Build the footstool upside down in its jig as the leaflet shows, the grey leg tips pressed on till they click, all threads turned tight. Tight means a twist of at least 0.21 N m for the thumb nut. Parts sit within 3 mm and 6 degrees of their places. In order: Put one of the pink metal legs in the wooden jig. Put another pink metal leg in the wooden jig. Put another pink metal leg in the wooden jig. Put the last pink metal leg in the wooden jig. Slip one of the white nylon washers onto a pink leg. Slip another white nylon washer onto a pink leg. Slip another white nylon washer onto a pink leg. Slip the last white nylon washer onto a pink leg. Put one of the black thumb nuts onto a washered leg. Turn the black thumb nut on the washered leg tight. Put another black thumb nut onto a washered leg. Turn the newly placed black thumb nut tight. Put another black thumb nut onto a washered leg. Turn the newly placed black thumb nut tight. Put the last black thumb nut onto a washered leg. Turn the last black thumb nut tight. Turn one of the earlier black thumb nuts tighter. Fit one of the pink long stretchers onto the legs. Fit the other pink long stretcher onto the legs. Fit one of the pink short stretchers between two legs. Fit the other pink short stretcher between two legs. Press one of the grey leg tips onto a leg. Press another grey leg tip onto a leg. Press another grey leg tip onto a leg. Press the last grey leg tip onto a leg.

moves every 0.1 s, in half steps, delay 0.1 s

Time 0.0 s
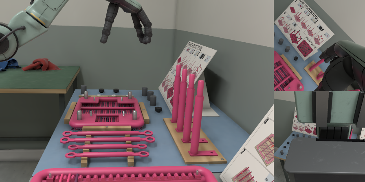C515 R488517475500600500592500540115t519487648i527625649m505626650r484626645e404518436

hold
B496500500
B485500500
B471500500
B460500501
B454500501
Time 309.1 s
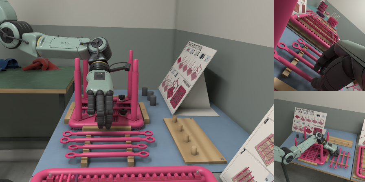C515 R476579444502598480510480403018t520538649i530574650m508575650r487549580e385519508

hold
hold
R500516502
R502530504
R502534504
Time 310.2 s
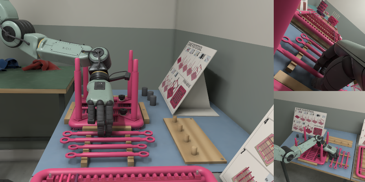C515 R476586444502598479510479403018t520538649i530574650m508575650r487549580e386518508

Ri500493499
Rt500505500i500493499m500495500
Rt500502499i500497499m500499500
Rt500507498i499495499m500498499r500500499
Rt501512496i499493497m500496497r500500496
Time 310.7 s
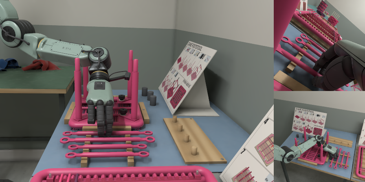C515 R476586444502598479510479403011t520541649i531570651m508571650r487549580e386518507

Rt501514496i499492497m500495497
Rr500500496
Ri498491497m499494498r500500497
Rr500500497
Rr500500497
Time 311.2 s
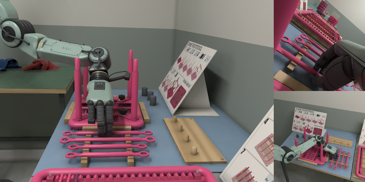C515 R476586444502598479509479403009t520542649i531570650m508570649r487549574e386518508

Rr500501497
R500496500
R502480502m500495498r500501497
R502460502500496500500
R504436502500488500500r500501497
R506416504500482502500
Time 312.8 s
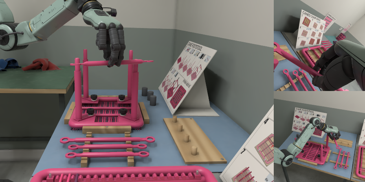C515 R481529450511597479556477420009t519542649i531569650m508570649r486551567e382521506

R515472545498464498500
R517484549498464498500
R516492553500464496500
R518496557500464496500t502514496
R520500559500464498500
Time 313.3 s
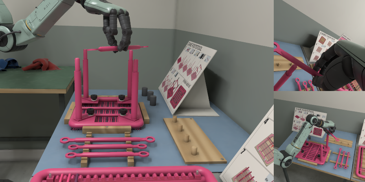C515 R485521463520596482579473444009t519542649i531569650m508570649r486551567e379522507

R524500562500464498500
R526502566500464498500
R525504568498466498500
R527504568498466498500
R529502570500464498500
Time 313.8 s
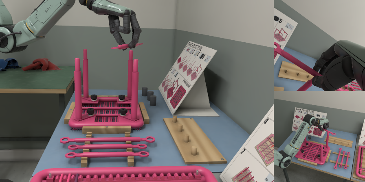C515 R492521481526596488592471474009t519542649i531569650m508570649r486551567e379523510

R528506566502464496500
R526512558504466496500
R519520541506470498500
R510522527508476499500
R503516512508488499500
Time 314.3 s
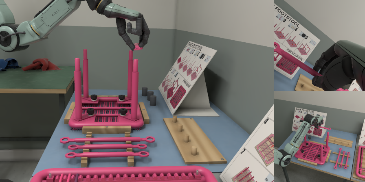C515 R499524498530595498595470504009t519542649i531569650m508570649r486551567e381522510

hold
hold
R500500500500500500500
R498502500500500502500
R494506498499502512500
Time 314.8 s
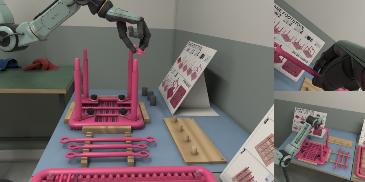C515 R499526499531595503595469509009t519542649i531569650m508570649r486551567e380522510

R490512495499502522500
R490512497498502524500t503514496i499492498
R490510497497504520500
R494510498499502514500
R496510500
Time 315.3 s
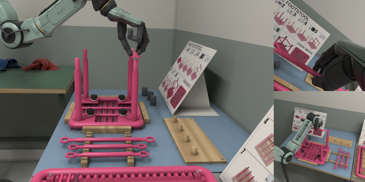C515 R496530498514599501599486507009t520542649i531569651m508570649r486551567e385519509

R498512500500500502500
R500516500
R500518500
R500522502
R500524500
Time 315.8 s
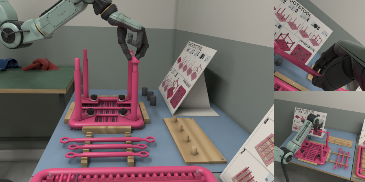C515 R496534498512599501599488507009t520542649i531569651m508570649r486551567e385519509

R500528500
R498530500
R498528500
R500514500
hold
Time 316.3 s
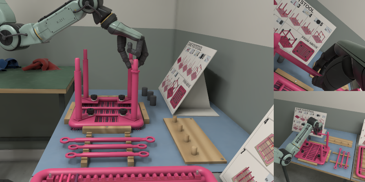C515 R495541498512599501599488507009t520542649i531569651m508570649r486551567e382521510

R500502500
hold
Rt502511497i498494498m500496499
Rt501504499i499498499m500499499
Rt500499500i500501500m500501500
hold
Rt500499500i500501500m500501500
Rt500499500i500501500m500501500
Rt500497500i500503500m500503500
Rt500493500i500507500m500506500r500499504
Rt500495499i500507499m500506500r500499506
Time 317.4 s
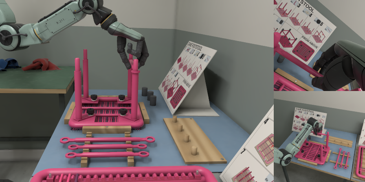C515 R496542498512599501599488507014t520539649i531572651m508573650r486551567e382521510

Ri500504499m500503500r500499506
Rr500499507
Rr500499506
Rr500498505
Rr500499503
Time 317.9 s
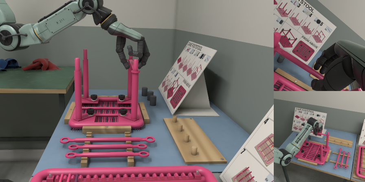C515 R496542498512599501599488507024t520535648i531578650m508578650r487549577e382521510

hold
hold
R500480500500502500500t500502500i500497500m500497500
R500460498498506500500t500500501i499499500m500499500
R497444486498516498500t500504499i499497499m500498499r500500499
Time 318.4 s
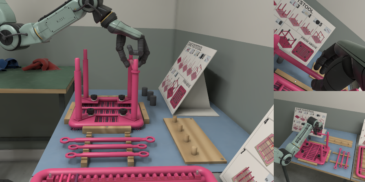C515 R496539498512599501599488506022t520535648i531576650m508576650r487548579e382521510

R490442471498526496500t500501500i500499500m500499500r500500501
R485448455496532496500r500500501
R484462447496534496500t500504500i500498500m500498500r500500499
R484474443496534496500t500500501i500499500m500499500r500500499
R482486439496536496500t500502500i500499500m500499500
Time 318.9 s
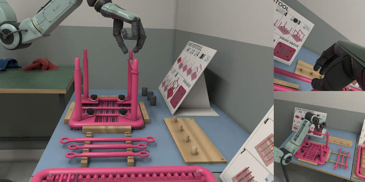C515 R493525487516599495596483479017t520538648i531574650m508575649r487548579e383520510

R482496439496536496500t500499500i500501500m500500501r500500501
R482504441496534496500
R484514443496534496500
R484524445496536498500
R484536447496536498500
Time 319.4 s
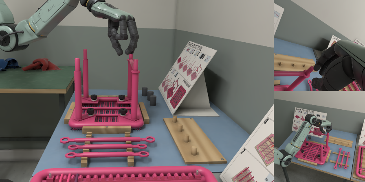C515 R488526471517598487584479449017t520538648i531575650m508574650r487548580e381522509

R484546447496534496500
R484554447494534496500
R484560447494536496500
R482570447496536496500
R484574447496534496500
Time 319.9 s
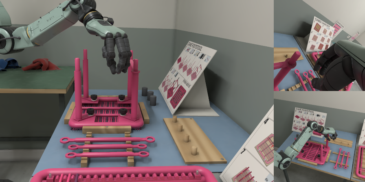C515 R484540455515597479561474425017t520538648i531575650m508574650r487548580e377524509

R484580447494534498500
R484584447494536498500
R484586447494536498500
R485586451494534498500
R489580459494532498500
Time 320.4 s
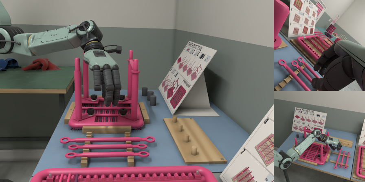C515 R479562440509595471533470410017t520538648i531575650m508574650r487548580e377524508

R490572467496530498500
R494560478496524498500
R495546486496518500500
R498528494498512500500
hold
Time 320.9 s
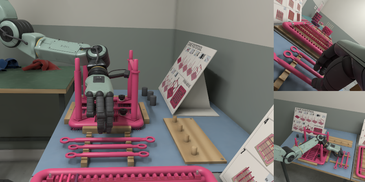C515 R477578433504594466511466407017t520538648i531575650m508574650r487548580e386517505

hold
hold
R500514504
R500530506500502500500
R500534504
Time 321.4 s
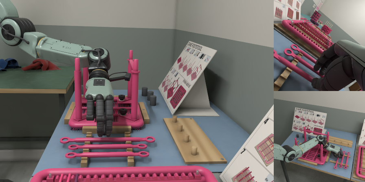C515 R477581433503594466509466406017t520538648i531575650m508574650r487548580e388516505

R502530500
R500516500
hold
hold
R500500500m500497499
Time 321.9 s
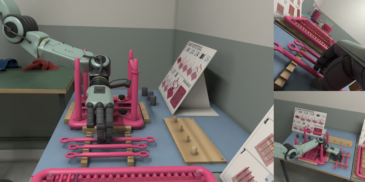C515 R477586433503594466509466406017t520538648i531575650m508574650r487548580e390514505

Rt500504500i500496500m500494499
hold
Rm499500500
Rt500503500i500496500
Rt500501500i500499500m500498499
Rt500505498i499498499m500494498r500500498
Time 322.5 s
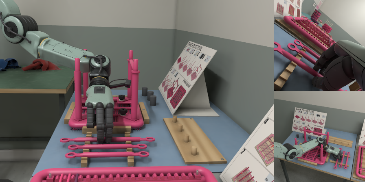C515 R477586433503594466509466406011t520541649i531571650m508573650r487548580e391514504

Rt500509497i499495498m500492497r500500496
Rt501511497
Ri499495498r500500496
Rr500500497
Rr500500497
Rr500501497
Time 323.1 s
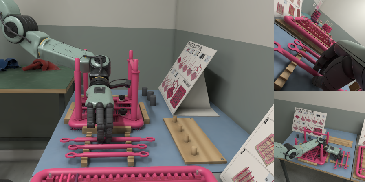C515 R477586433503594466509466406009t520543648i530571649m508571650r487549574e391514504

R500498500
R500486500r500501497
R500472502500498500500
R504458502500494500500t500510497r500501497
R506448500498488502500
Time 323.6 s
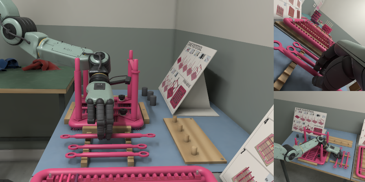C515 R477582434503594466510466406009t520542648i530571649m508570649r487550570e389515505

R502438500498484502500
R498432504500480502500r500501499
R495426508500478500500
R493420510500476500500
R491416511500474500500
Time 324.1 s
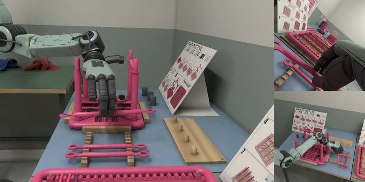C515 R477564435509594467527466410009t520542648i530571649m508570649r487551568e379522507

R489414517500472498500
R488414523500472498500
R490430523500476498500
R495454522502482496500
R497478514502490498500
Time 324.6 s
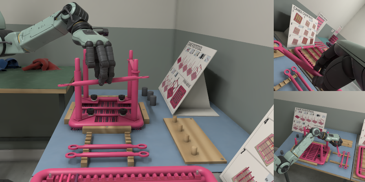C515 R475542440518594470547465419009t520542648i530571649m508570649r487551568e371527508

hold
hold
hold
hold
R500496500
R500486500e500486500
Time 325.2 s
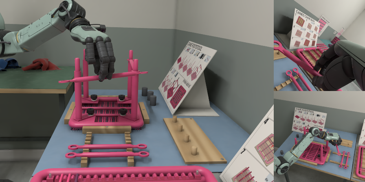C515 R475540442519594471550465420009t520542648i530571649m508570649r487551568e370528508

R500470500e498468500
R500456500e500458500
R498448500e502456498
R498448500e502458498
R500456500e502460500
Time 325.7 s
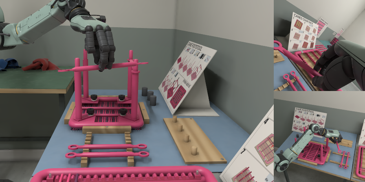C515 R475531442519594471550465420009t520542648i530571649m508570649r487551568e370520508

R502462500e500460500
R502462500e500460500
R500470500e496462502
R498484502e496476502
hold
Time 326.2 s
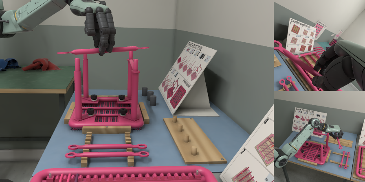C515 R475521441519594471550465420009t520542648i530571649m508570649r487551568e370509508

R500500500
hold
Rt499510496m500495498
R498500502
R493500516500492500500
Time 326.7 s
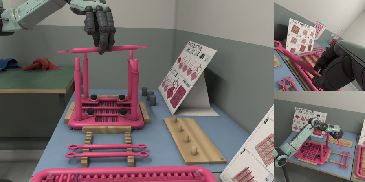C515 R475520441519594471550465420009t520542648i530571649m508570650r487551568e370508508

R488502533498484500500
R480504553498476500500
R475502566498470498500
R471502568496466498500
R471504568496464500500
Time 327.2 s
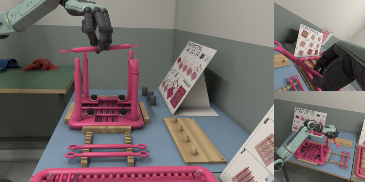C515 R471521452525593473562464430009t519542648i530571649m508570650r487551568e360513512

R471504566498464498500
R472502564498466498500
R472502562498466498500
R472502560498464498500
R472502558500464498500
